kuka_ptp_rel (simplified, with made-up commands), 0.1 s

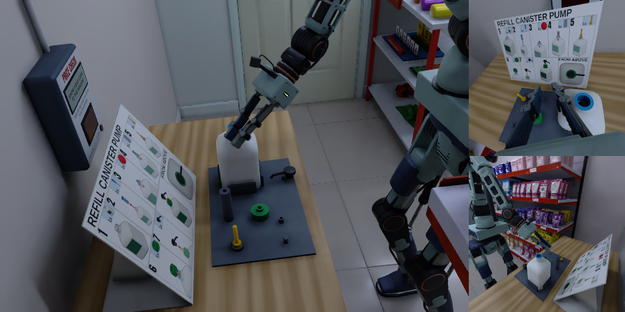R joints 18 28 16 122 143 20 15, 638 40 214, 73 25 -63, 32 -95 0, 27. Torso joints 418. Camera 716 903 804, -6 -80 -60, -98 15 -10

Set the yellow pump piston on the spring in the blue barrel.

PTP_REL {A1 -2.35, A2 1.99, A3 -0.70, A4 -0.85, A5 1.17, A6 1.29, A7 -1.44}
